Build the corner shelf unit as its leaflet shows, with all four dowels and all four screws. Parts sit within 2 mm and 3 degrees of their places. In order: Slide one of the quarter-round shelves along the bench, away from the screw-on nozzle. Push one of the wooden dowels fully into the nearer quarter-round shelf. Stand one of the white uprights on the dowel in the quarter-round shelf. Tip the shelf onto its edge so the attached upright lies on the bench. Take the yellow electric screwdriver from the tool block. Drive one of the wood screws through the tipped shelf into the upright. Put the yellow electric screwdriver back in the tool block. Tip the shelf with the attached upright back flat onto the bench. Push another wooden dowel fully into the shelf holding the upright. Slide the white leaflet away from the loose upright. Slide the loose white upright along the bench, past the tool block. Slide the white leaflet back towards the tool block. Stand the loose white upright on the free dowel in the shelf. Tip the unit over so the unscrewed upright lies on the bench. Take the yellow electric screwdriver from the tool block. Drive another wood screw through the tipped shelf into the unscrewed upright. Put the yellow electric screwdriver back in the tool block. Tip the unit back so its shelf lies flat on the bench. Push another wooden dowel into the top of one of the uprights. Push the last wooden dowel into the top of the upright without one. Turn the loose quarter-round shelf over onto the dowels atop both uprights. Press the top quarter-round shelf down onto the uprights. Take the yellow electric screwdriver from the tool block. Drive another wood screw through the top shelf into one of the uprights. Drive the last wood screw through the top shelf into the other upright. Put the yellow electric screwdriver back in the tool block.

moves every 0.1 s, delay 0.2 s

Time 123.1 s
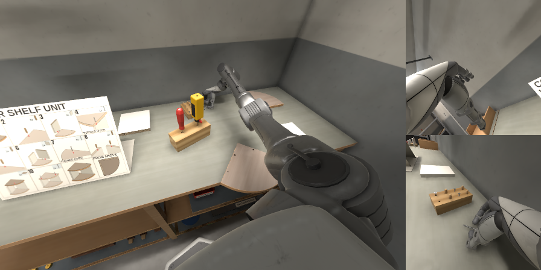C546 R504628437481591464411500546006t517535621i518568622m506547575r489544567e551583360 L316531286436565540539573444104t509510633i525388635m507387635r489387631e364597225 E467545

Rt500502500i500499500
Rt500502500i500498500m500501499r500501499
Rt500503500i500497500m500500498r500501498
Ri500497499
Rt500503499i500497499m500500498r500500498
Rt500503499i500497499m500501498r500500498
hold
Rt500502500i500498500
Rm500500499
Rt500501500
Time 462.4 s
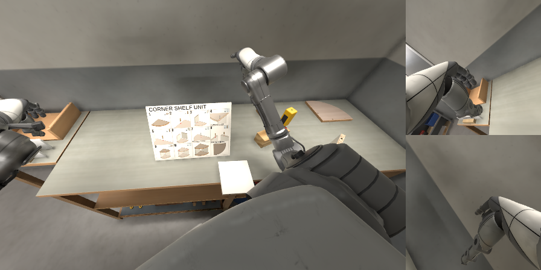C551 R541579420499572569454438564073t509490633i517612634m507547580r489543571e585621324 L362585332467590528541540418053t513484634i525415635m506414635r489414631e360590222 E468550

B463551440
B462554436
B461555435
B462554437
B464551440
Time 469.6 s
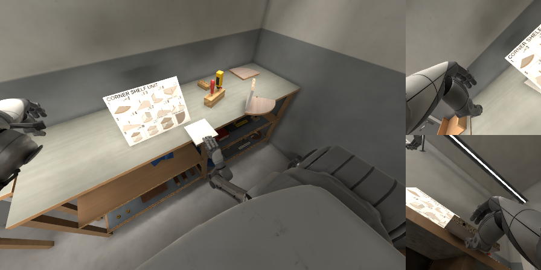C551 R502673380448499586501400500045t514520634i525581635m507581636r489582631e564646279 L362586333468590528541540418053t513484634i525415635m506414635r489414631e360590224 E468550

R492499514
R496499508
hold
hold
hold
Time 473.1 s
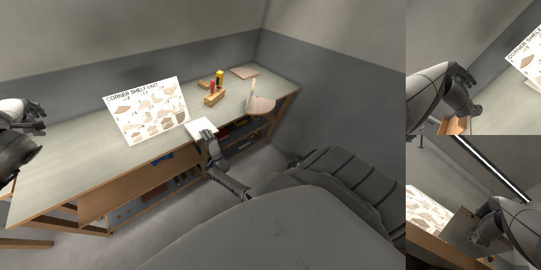C551 R498658387448501586500400501012t516535634i525563636m506563636r489563631e566645276 L362585333468590528541540418053t513484634i525415635m506414635r489414631e360590224 E468550

R497445505491500494500t502529488
R496450509488500492500t502529488
R496455511487500490500t502529488
R495459511486500489500t502529488
R494460511486500490500t502529488
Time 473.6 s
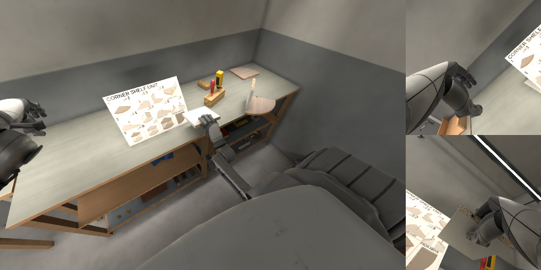C551 R497633389449519584490402516012t516535634i525563636m506563636r489563631e566646267 L362586333468590528541540418053t513484634i525415635m506414635r489414631e360590224 E468550

R494461512486500490500t502529488
R494461512485500490500t502529488
R495462512485500490500t502529488e473496544
R495461512485500489500t502529488e492492558
R495461513486500489500t502529488e508486570
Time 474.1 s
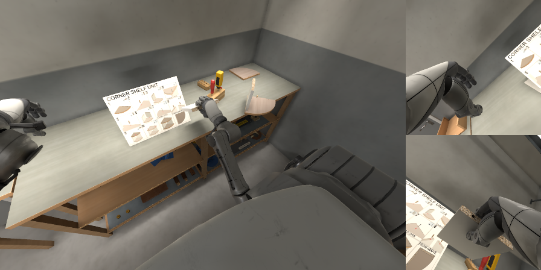C551 R494614396456550574471414541012t516535634i525563636m506563636r489563631e547647273 L362586333468590528541540418053t513484634i525415635m506414635r489414631e360590224 E468550

R495462513486501490500t501529488e515478577
R495462513485501489500t501529488e508471577
R495463513485500489500t501529488
R495468510488500491500t501529488
R496475507491500493500t501529488
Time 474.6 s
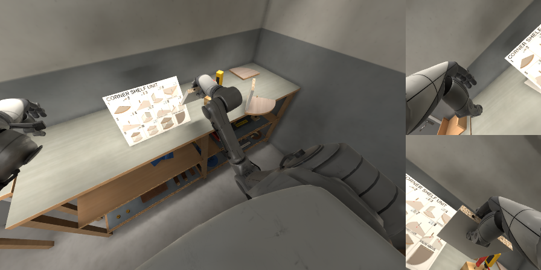C551 R491594403470579554455439565012t516535634i525563636m506563636r489563631e547634317 L362586333467590528541541418053t513484634i525415635m506414635r489414631e360590223 E468550

R499485502t501529488
R501493499499500499500t501529488
Rt501529488
R501498499t501529488
Rt501529488
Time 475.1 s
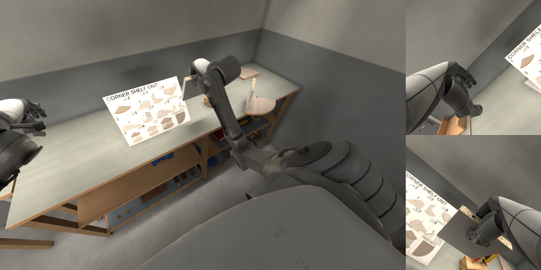C551 R490586405477587545450450571012t516535634i525563636m506563636r489563631e545627328 L362586332468590528541540418053t513484634i525415635m506414635r489414631e360590223 E468550

Rt501529488 B503497494
Rt501529488 B509493485
Rt501529488 B515487473
Rt501529488 B520482463
Rt500529488 B526477452
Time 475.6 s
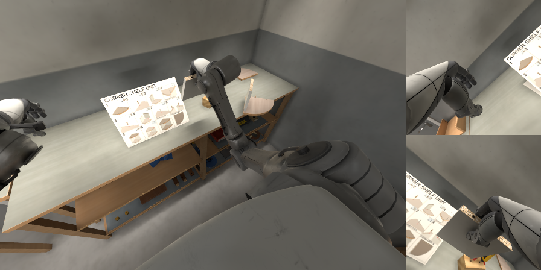C551 R490586406477586545450450571012t516535634i525563636m506563636r489563631e545627329 L362586333468590529541541419053t513484634i525415635m506414635r489414631e361590225 E468550

Rt500528488 B531473444
Rt500528488 B534469436
Rt500529488 B537465429
Rt500529488 B540462424
Rt500528489 B541461422
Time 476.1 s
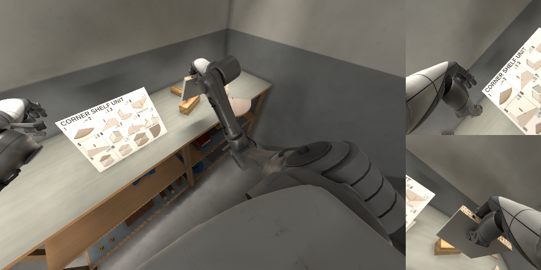C551 R490586405477587545450450571012t516535633i525563636m506563636r489563631e549627330 L362586333468590528541540418053t513484634i525415635m506414635r489414631e362590231 E468550

Rt500528489 B542460420
R502498498t500528489 B542460420
Rt500528489 B542461422
Rt500528489 B540463425
Rt500528489m500490495 B537465429
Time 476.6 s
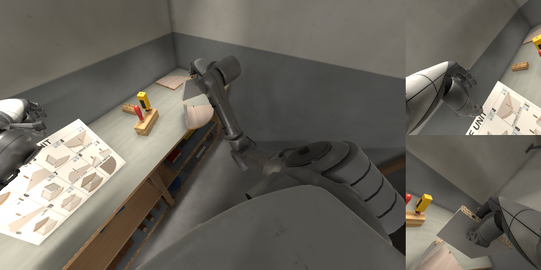C551 R490587405477587545450450571012t516535633i525563636m506563636r489563631e545627327 L362586332468590528541540418053t513484634i525415635m506414635r489414631e361590223 E468550

Rt500528489 B533469436
Rt500528489 B530473444
Rt500528489 B525477453
Rt500528488 B520482463
Rt500528489 B515487473
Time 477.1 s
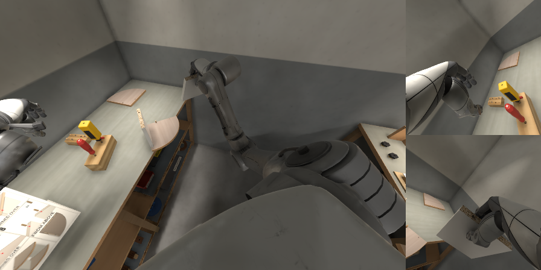C551 R490587404477587544450450571012t516535633i525563636m507563636r489563631e545627326 L362586332467590528541540418053t513484634i525415635m506414635r489414631e360590222 E468550

Rt499528489 B509493484
Rt499528489
Rt499528489
Rt499528489
Rt499528489
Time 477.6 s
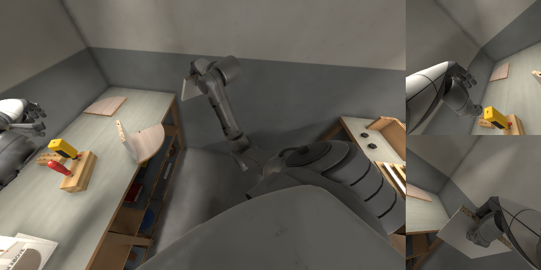C551 R490587404477587544450450571012t516535633i525563636m507563636r489563631e544627326 L362586332467590528541540418053t513484634i525415635m506414635r489414631e360590222 E468550

Rt499528489
Rt499528489
Rt499528489
Rt499528489
Rt499528489
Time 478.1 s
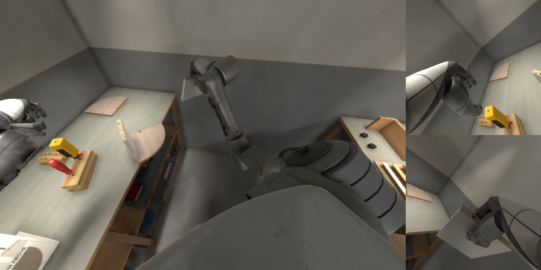C551 R490587405477587545450450571012t516535633i525563636m507563636r489563631e545627327 L362586333468590528541540418053t513484634i525415635m506414635r489414631e360590223 E468550

Rt499528489
Rt499528489 E506498
Rt499528489 E527488
Rt499528489 E558473
Rt499528489 E587460
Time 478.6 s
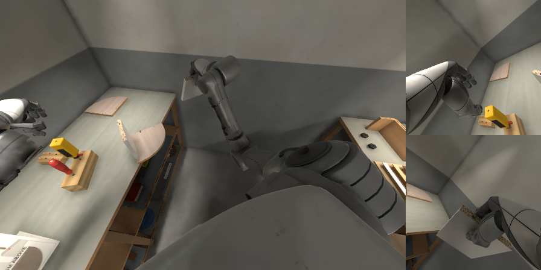C551 R490586405477587545450450571012t516535633i525563636m507563636r489563631e545627327 L362586333468590528541540418053t513484634i525415635m506414635r489414631e360590224 E468550

Rt499528489 E599454
Rt499528489 E590458
Rt499528489 E560472
Rt499528489
Rt499528489i497482492
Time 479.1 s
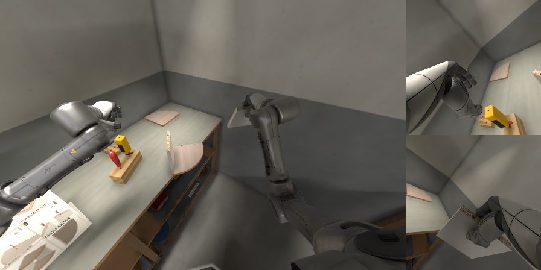C539 R565590390499587550485450585012t516535633i525563636m507563636r489563631e581631297 L418590380483590540502540409053t513484634i525415635m506414635r489414631e370594282 E493539

Rt499528489
Rt498528489
Rt498528489
Rt498528489
R499498499t498527490i499483493
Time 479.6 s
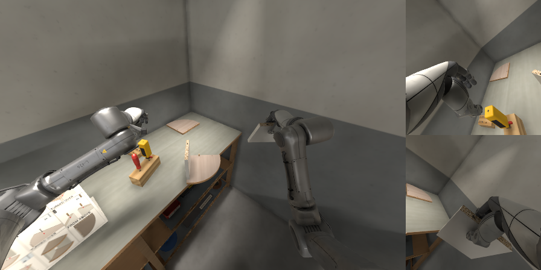C537 R576591385502587550491450586012t516535633i523563635m507563636r489563631e586631291 L429590385486590541496540409053t513484634i525415635m506414635r489414631e374595290 E497537

R492500502499500500500t498525491i499484494m499491496
R483503507498500500500t497524491i499485494
R471506513496500499500t497523491m500492496r500497499
R461509519494500499500t497523492i499486494
R454511522493500500500t497522492
R452512522493500500500t497522492i498487495
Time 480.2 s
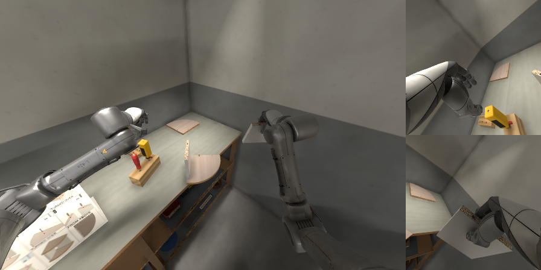C537 R567594390503589546491455589012t516534634i524563635m507563636r488563631e582631294 L429590385486590541496540409053t513484634i525415635m506414635r489414631e374595290 E497537

R452511522493500499500t497522493i498488496m499493497
R452511522493500499500t497522493e482483523
R452511523493500500500t497522493e487480523
R453512523493500500500t497522492e490477524
R453512523493500500500t497522492e485475524
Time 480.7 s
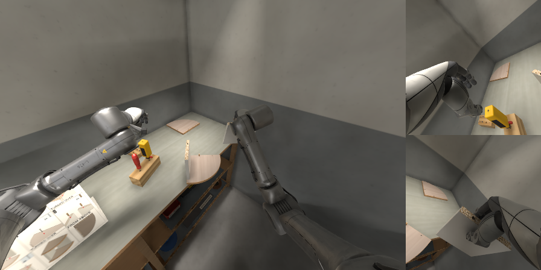C537 R539602403503595531491470595013t516533634i525562635m507563636r488563632e567622307 L429590385486590541496540409053t513484634i525415635m506414635r489414631e374595290 E497537

R453512523493500500500t497522492e486472525
R451512523493500500500t497522492e485468526
R452512523493500500500t497522492e487463527
R454514522493500501500t497522492e483462524
R458518521493500501500t497522492e478464520
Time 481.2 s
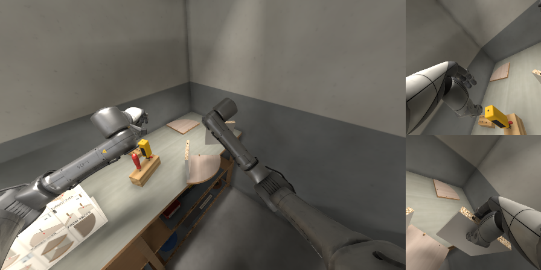C538 R515609414505598518491482598013t516534634i525562635m507563636r488563632e561611317 L429590384486590541496540409053t513484634i525415635m506414635r489414631e374595290 E497537

R470528515495500501500t497522492e481479511
R485537508t497522492e487498500
R496536502500500501500t497522492e493508495
R500526499t497522492
R502513498t497522492
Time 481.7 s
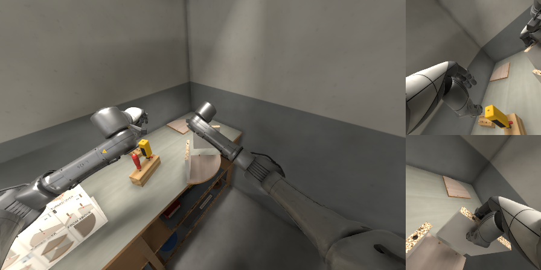C538 R498625422505600508492492599013t516533634i526562635m507563636r488563632e552598325 L429590384486590541496540409053t513484634i525415635m506414635r489414631e375595290 E497537

Rt497522492
R501498498t496522492
Rt496522492
Rt496522492
Rt496522492
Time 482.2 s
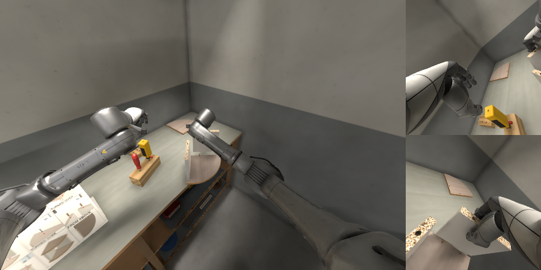C538 R498630422504600509492491599013t516533634i526562635m507563636r488563632e551601323 L429590384486590541496540409053t513484634i525415635m506414635r489414631e374595290 E497537

R502497498t496522492
R503497498t496522492
Rt496522492
Rt496522493
Rt496522493
Rt496522493
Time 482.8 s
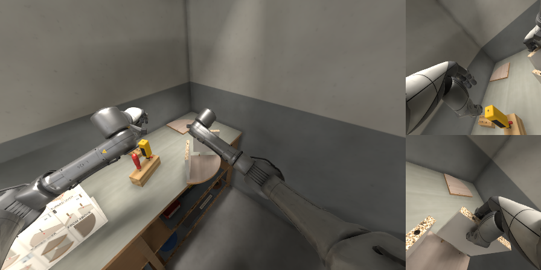C538 R499630422504600509492491599013t516533634i526562635m507563636r488563632e552601323 L429590384486590541496540409053t513484634i525415635m506414635r489414631e374595290 E497537

R501500498t497522492
R501504499499502499500t497522492
R501509500498503498500t497522492
R501510500497503497500t497522492r501496498
R500507500498502498500t497522492
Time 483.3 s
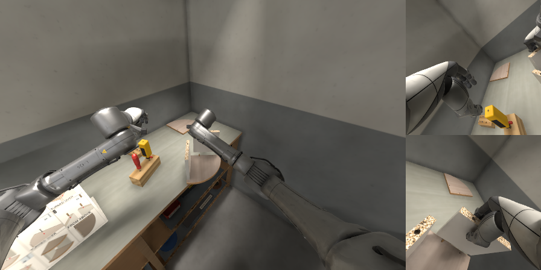C538 R499631422505600508493492599013t516533634i525562635m507563636r488563632e551601323 L429590384486590541496540409053t513484634i525415635m506414635r489414631e374595290 E497537

R501502499t497522492i497488495
Rt497522492r500497499
Rt497522492
Rt497522492
R500498499t497522492
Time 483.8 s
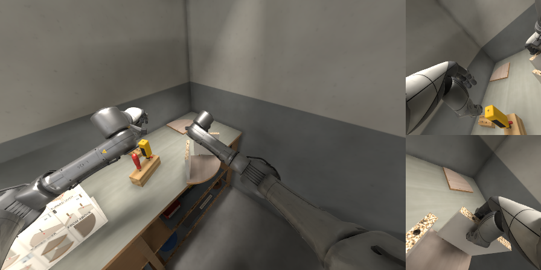C538 R499636423508600505496495600013t516533634i524562635m506563636r489563631e548600323 L429590384486590541496540409053t513484634i525415635m506414635r489414631e374595290 E497537

R500500499t496522492
R500501499t496522492
Rt496522492
Rt496522492
Rt496522492
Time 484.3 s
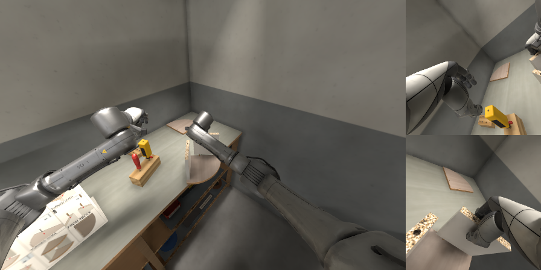C538 R499636423507600505496495600013t516534634i524562635m506563636r489563631e548600323 L429590384486590541496540409053t513484634i525415635m506414635r489414631e374595290 E497537

Rt496522492
R502498498t496522492
R502499498499499499500t496522492
Rt496522492
R501498498t496522492
Rt496522492
Rt496522492
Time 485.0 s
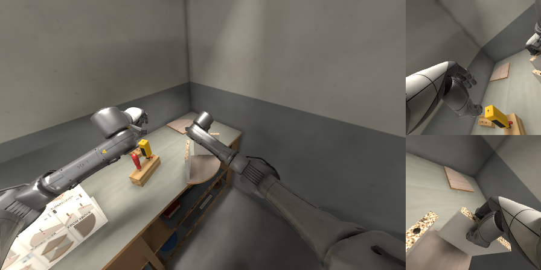C538 R499637423508600504495496600013t516534634i524562635m506563636r489563631e547600323 L429590384486590541496540409053t513484634i525415635m506414635r489414631e374595290 E497537

Rt496522492i499488495
R501500498t496522492
R501503498t496522493
R501504498t496522493
R501501499t496522493i498489496
Rt496522493
